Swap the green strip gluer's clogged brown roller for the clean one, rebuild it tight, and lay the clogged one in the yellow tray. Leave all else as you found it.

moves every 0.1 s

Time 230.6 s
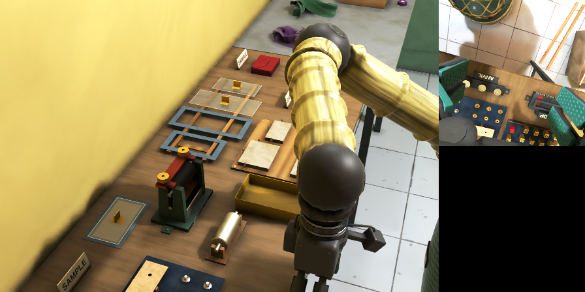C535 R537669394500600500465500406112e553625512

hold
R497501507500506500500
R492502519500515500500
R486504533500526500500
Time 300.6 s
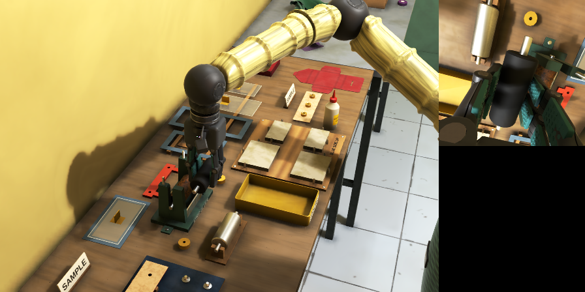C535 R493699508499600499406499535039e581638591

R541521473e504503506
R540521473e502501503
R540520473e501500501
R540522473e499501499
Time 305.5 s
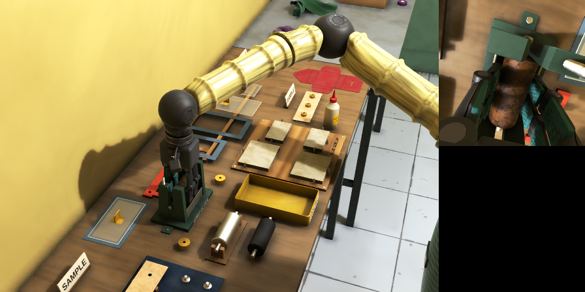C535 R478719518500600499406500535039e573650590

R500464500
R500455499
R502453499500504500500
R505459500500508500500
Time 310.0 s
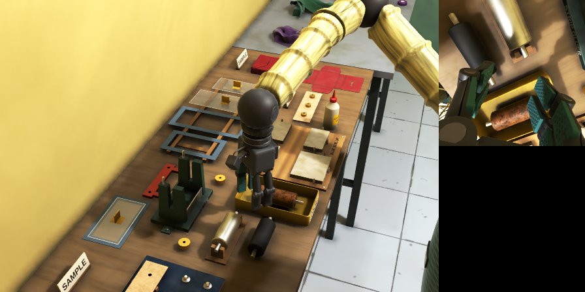C535 R520712504500600499449501586060e592633597

R468495467500456501500e463513478
R470495470500459501500
R476496476500469501500
R484497483500480501500
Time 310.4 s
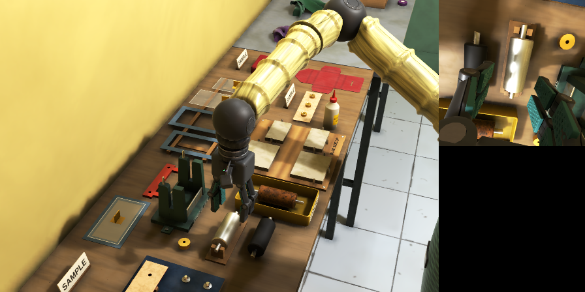C535 R508710491500600500410500543060e578638588

R493498491500490500500
R498500498
hold
hold
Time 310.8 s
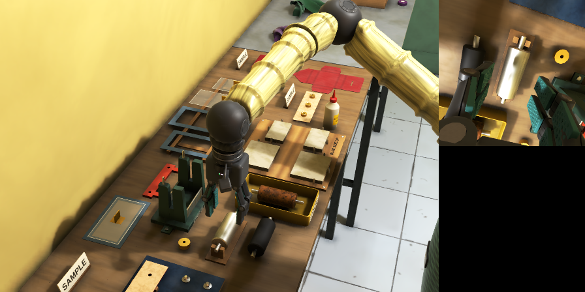C535 R506710489500600500406500535060e575639585

R500512499499500501496
R499524499
R499530500500500500500
R499528500
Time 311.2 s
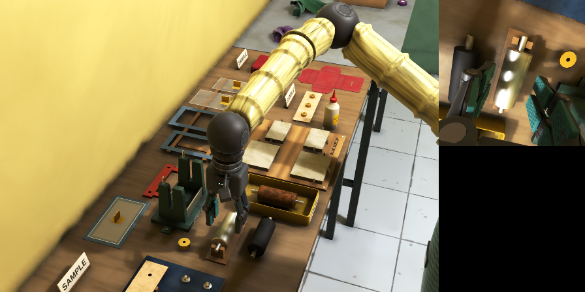C535 R506718489500600499406500535056e574642586

R500523499
R500516500
R501507500
hold
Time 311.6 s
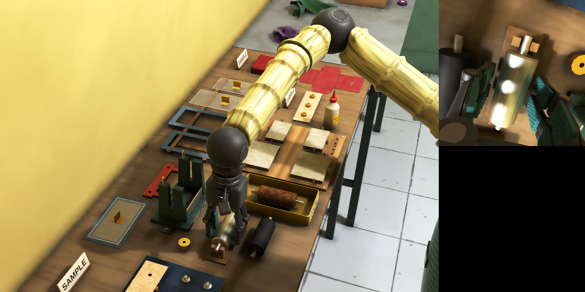C535 R506725489500600499406500535056e572645586

R500500500
R500500500500500500475
hold
hold
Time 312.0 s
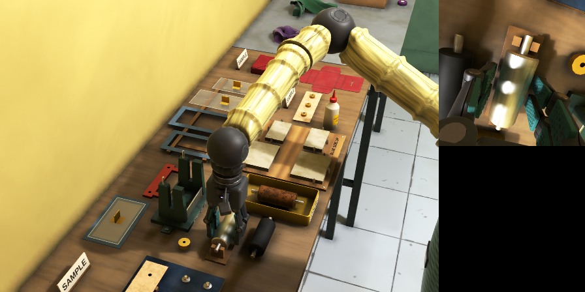C535 R506725489500600499406500535053e572645586

hold
hold
hold
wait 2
R500489499
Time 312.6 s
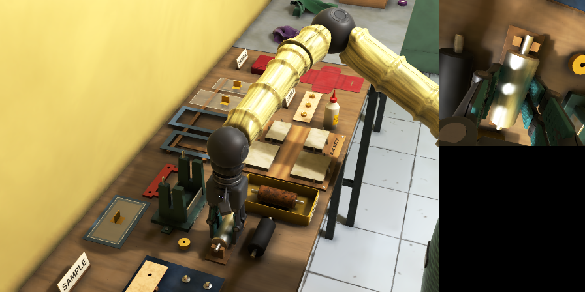C535 R506725489500600499406500535039e572645586

R499476500
R497463503
R493456508e509486501
R486458516
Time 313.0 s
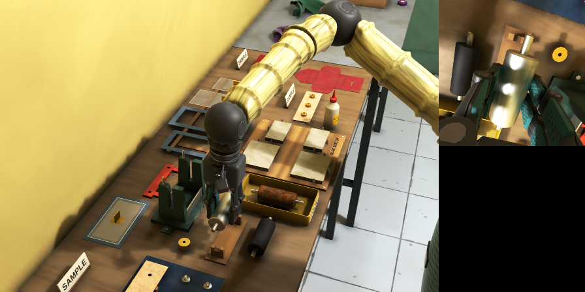C535 R503709491500600499406500535039e575640586

R479465523
R474473528
R471479531
R470481533
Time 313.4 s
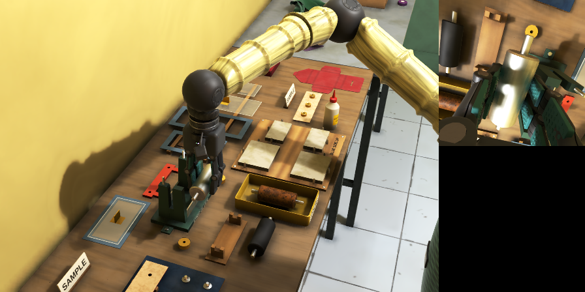C535 R493699502500600499406501535039e577638588

R470482533
R472485530
R475491527
R482499519
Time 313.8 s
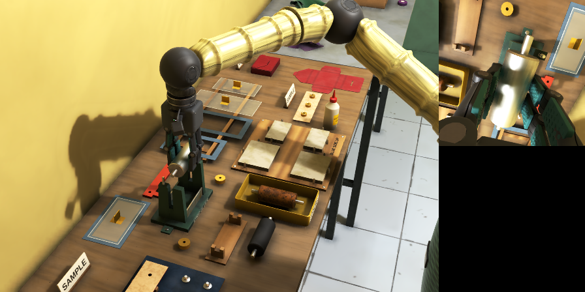C535 R480693516500600499406501535039e577639587

R490506511
R496506504
hold
hold
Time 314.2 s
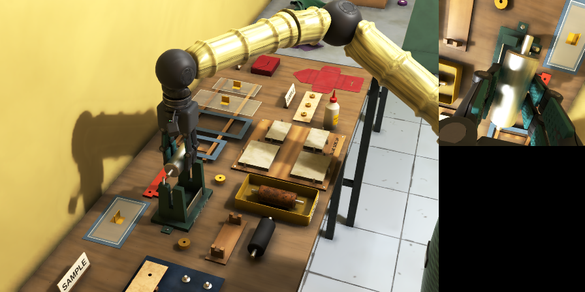C535 R478696518500600499406500535039e576641587

hold
R500507500
R501515500
R501519499
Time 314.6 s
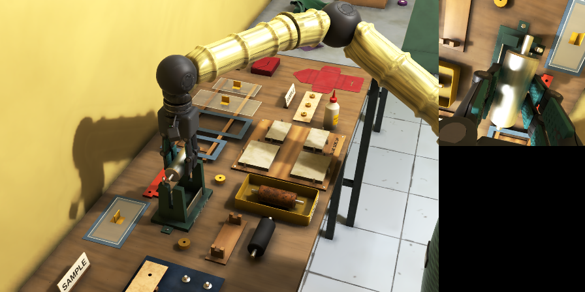C535 R478700518500600499406500535039e576642588

R501519499
R500525499e496514504
R500530500
R500531500
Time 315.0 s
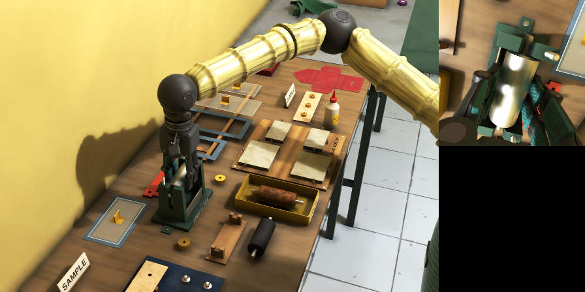C535 R478710518500600499406500535039e574647590

R500527499
R500520499
R501513499
R501505499
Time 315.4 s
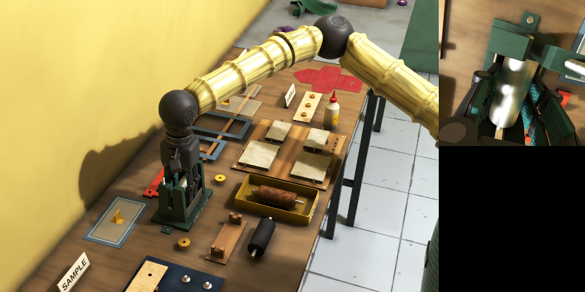C535 R478720518500600499406500535039e573651591

hold
hold
R500500500
R500499500
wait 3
R500500500500500500517
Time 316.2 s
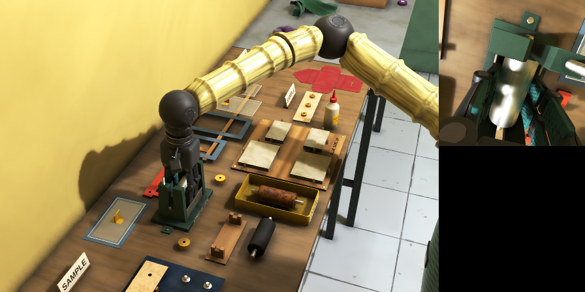C535 R478720518500600499406500535039e573651590

hold
hold
hold
R500499499
R500489499
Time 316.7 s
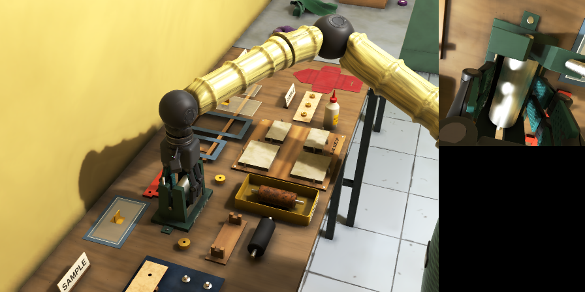C535 R478720518500600499406500535056e573651591

R500477500
R503464499
R506457497500500500504
R514462491
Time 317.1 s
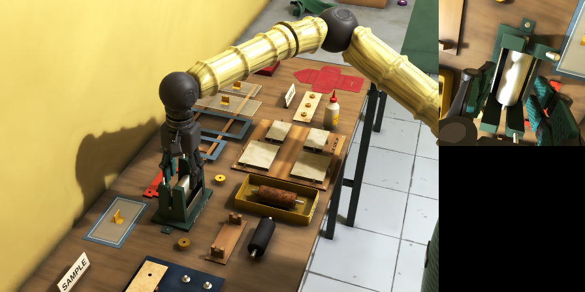C535 R479706517499600499406500535058e576645590

R524476483
R534491476
R541502472
R544508471
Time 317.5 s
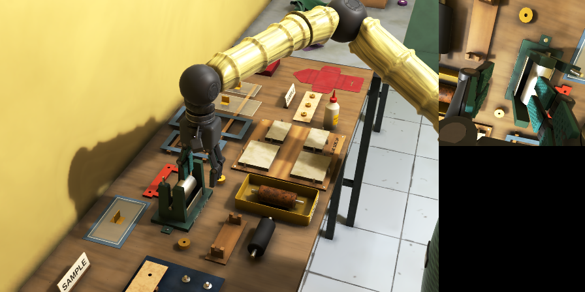C535 R493701508499600499406499535060e580639591

R545510471e508497505
R544509470e505497503
R543509470e504495501
R543511471e503495499
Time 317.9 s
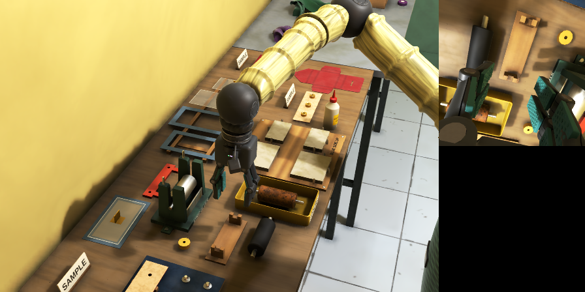C535 R512705496499600499406499535060e583637592

R541514472e500497498
R531517479
R518518487
R509514494
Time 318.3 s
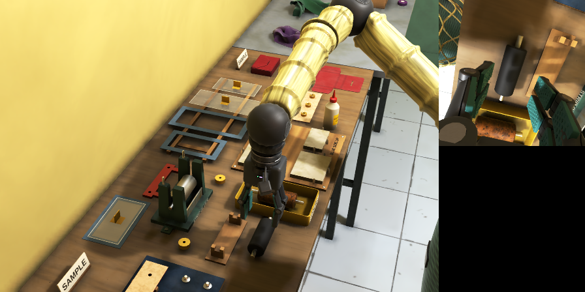C535 R525710488499600500406499535060e583636591

hold
hold
R500500499
hold
hold
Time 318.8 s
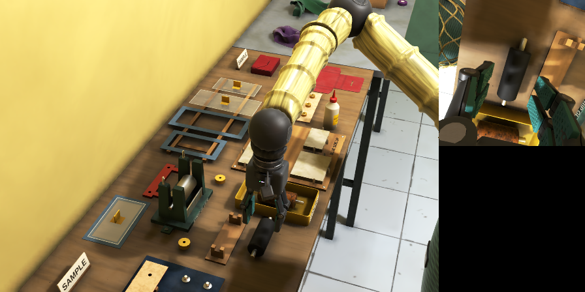C535 R527713487500600499406500535060e583636591

R499511500500500500496
R498523501
R498530501
R499528500
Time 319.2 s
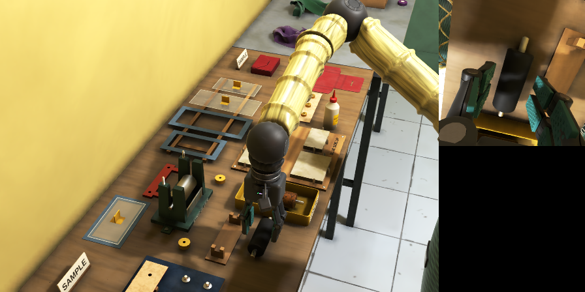C535 R526723487500600499406500535056e580640592

R500522499
R500515500
R500507500
R500502500
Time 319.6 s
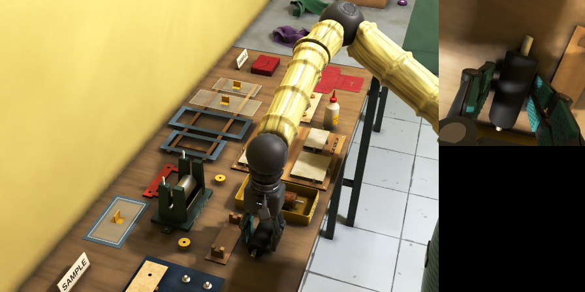C535 R526728487500600499406500535056e578643591

hold
R500500500500500500475
hold
hold
hold
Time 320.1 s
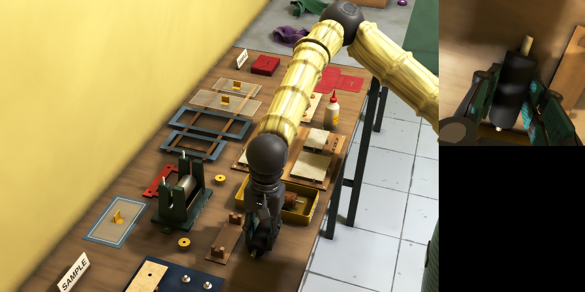C535 R526728487500600499406500535039e579643591

hold
hold
R500500499500500500490
hold
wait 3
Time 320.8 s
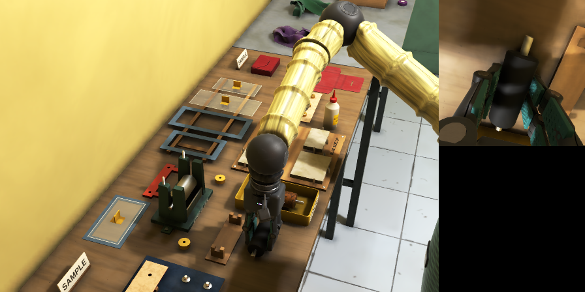C535 R526728487500600499406500535039e578643591

R498489501
R494478504
R485471511e507494503
R475470517e506497503
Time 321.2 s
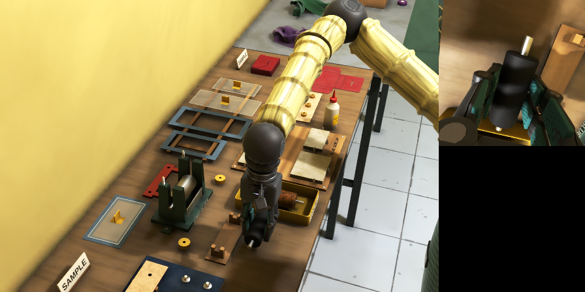C535 R523721489500600499406500535039e581641592

R468473521
R465475523
R464475523
R464476524
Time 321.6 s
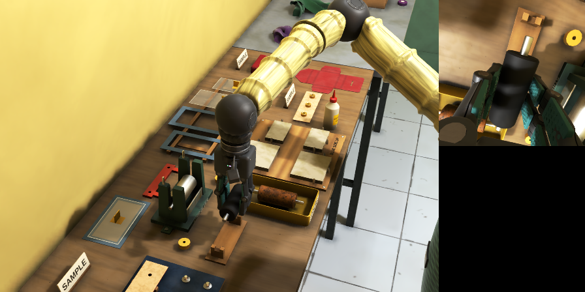C535 R510711497500600499406501535039e582640593

R464476524
R464476523
R463476524
R465477523
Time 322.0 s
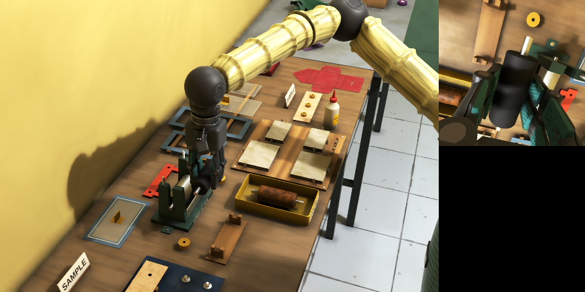C535 R494701508500600498406501535039e580639590

R467481522
R471486519
R479497513
R487505508e494508499
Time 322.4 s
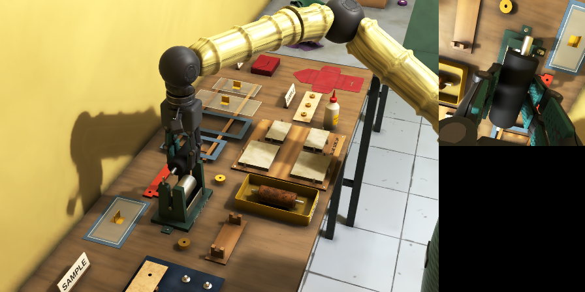C535 R480694517500600499406501535039e577639587

R495506503
R499502501
hold
hold
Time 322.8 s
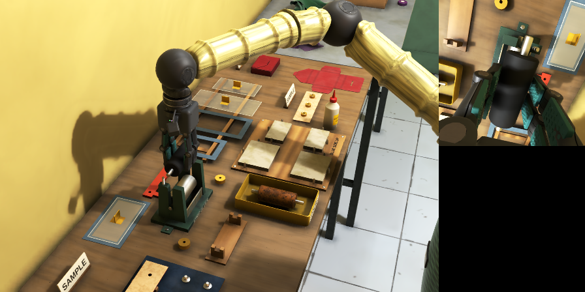C535 R478696518500600499406500535039e576641588

R500507499
R500514499
R501518499
R501518500
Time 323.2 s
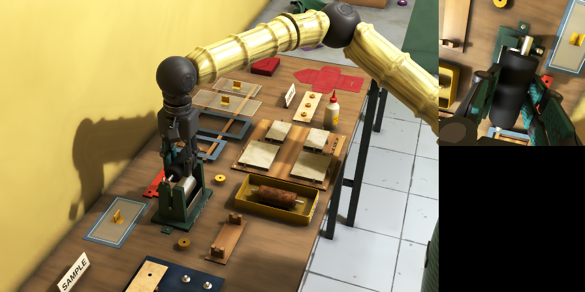C535 R478700518500600499406500535039e576643588

R501519500
R500520499
R500516499
R500511499
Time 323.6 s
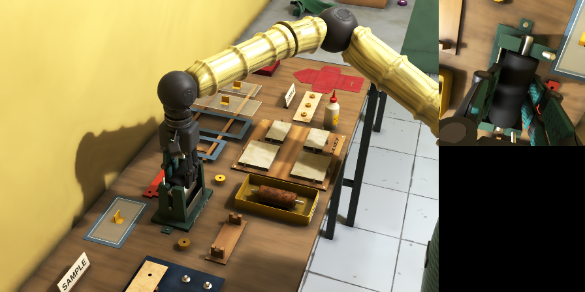C535 R478709518500600499406500535039e575646589

R500505500
hold
hold
hold
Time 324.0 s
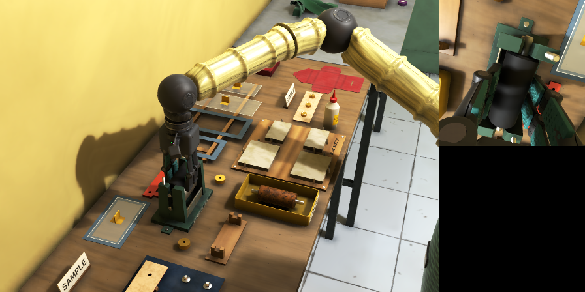C535 R478710518500600499406500535039e574647589

R500500499500500500517
hold
hold
R500500500
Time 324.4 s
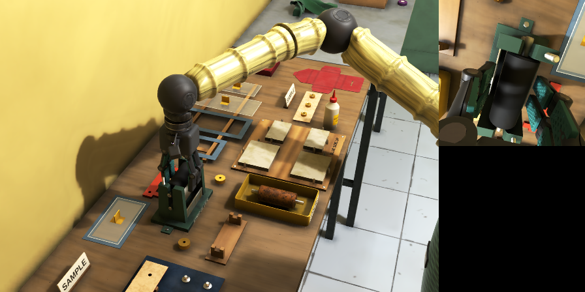C535 R478711518500600499406500535056e574647589

R500493500
R500482500
R500470501
R498462505
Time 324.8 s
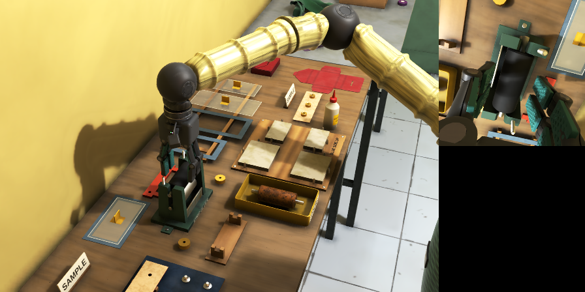C535 R478704518500600499406500535056e575644589

R492465513500500500490
R485476523
R479490533
R475500540
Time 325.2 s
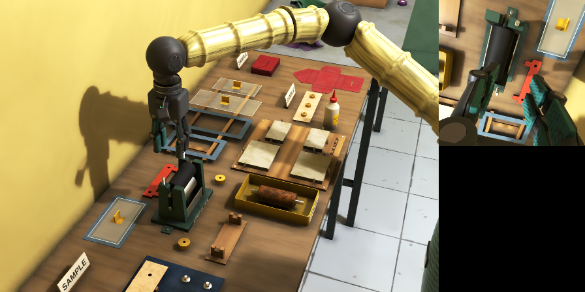C535 R471693529500600498406501535046e576641588

R474510540
R477521535
R483532525
R490541514
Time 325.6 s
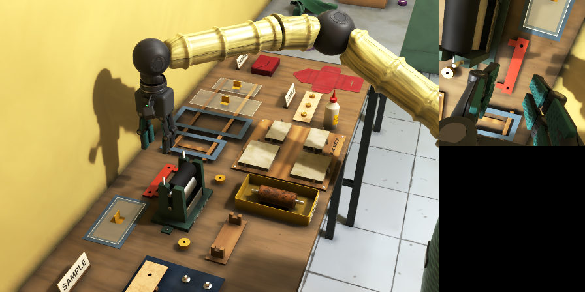C535 R462703543500600498406501535046e573648588

R496541506
R499532502
R500518500
R500508499
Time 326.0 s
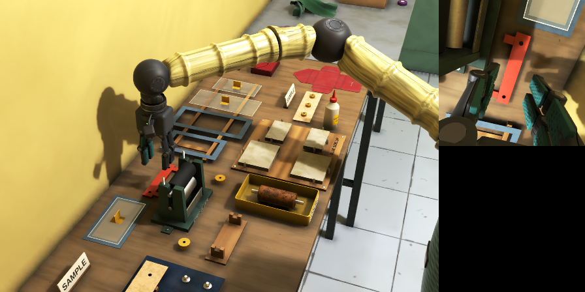C535 R461715544500600499406500535046e572654590

hold
hold
hold
R500511500500500500496
R500523499
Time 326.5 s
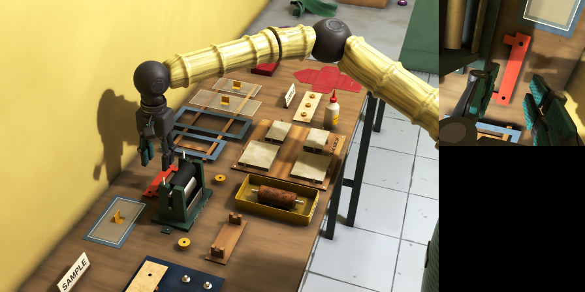C535 R461717543500600499406500535045e572654590

R500529499
R500527499
R501522500
R500516500
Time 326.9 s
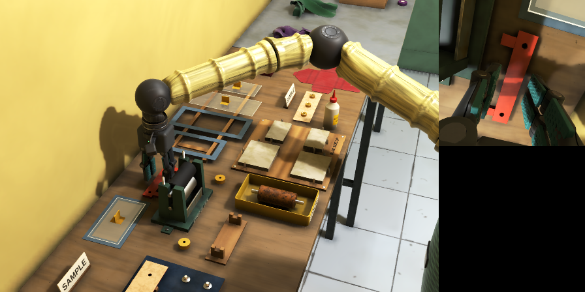C535 R461728543500600499406500535042e571659591

R500508500
hold
hold
R500500499500501500474
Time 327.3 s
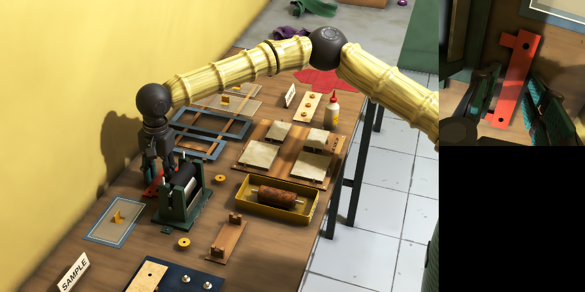C535 R461730543500600499406500535042e571660592

Re500503501
hold
hold
hold
hold
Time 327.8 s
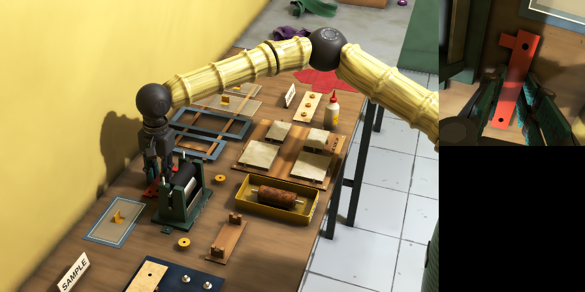C535 R461730543500600499407500536026e571661592

R500487500
R500472500
R500456500
R501447499
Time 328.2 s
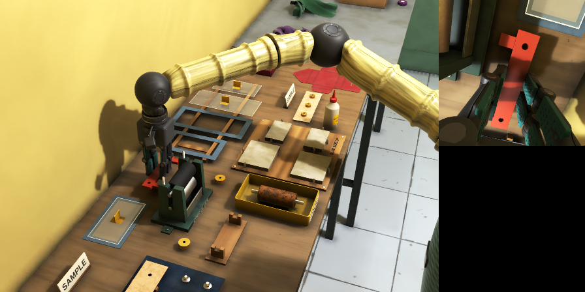C535 R461720543500600499407500536026e572656591

R503445493
R507449486
R513457474
R519467463
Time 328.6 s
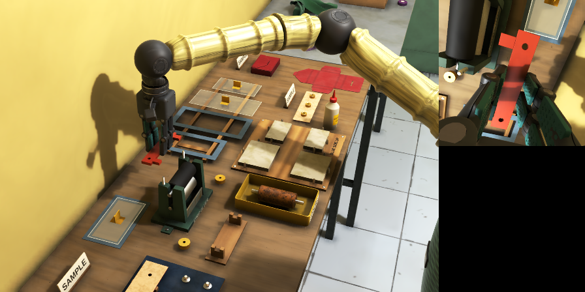C535 R464699537499600499407500536026e574646588

R521478458
R520487459
R515499470
R509507482
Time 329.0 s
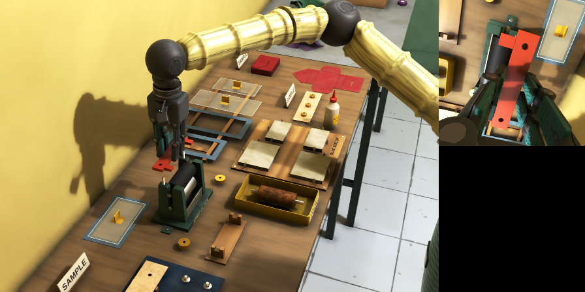C535 R473693521499600499407500536026e575640585

R503507493
hold
R500499499
hold
